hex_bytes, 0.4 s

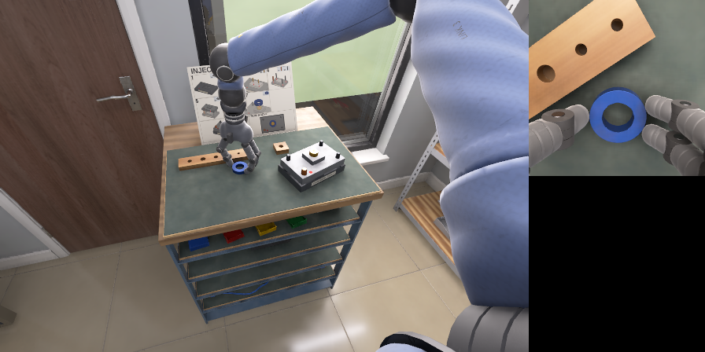R -90 580 673, 1 100 -1, 93 -1 -37, 52, tips 0 -38 177, 15 36 178, -15 36 178. Camera 618, 0 69 72, 100 0 0

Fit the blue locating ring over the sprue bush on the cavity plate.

8007FC81F800800800C8A80089E7DC80078D7E88007937E9
